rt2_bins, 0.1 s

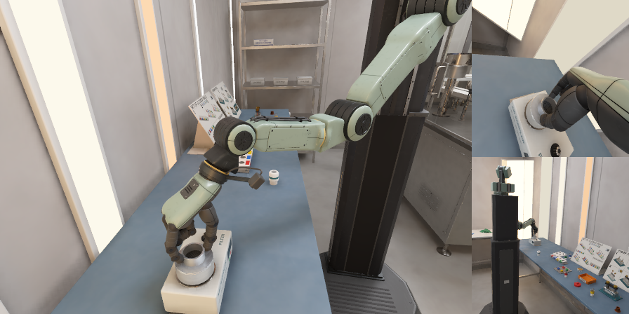R 598 -566 133, 1 0 -100, 68 -74 1, 27, tips 19 25 148, 19 88 150, 8 54 76, -14 52 67. Base. Camera 966 -377 532, -89 -21 -41, -21 98 -4

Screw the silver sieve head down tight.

0 127 128 128 136 116 103 229 128 128 128 128 128 128 128 128 128 128 128 128 128 128 128
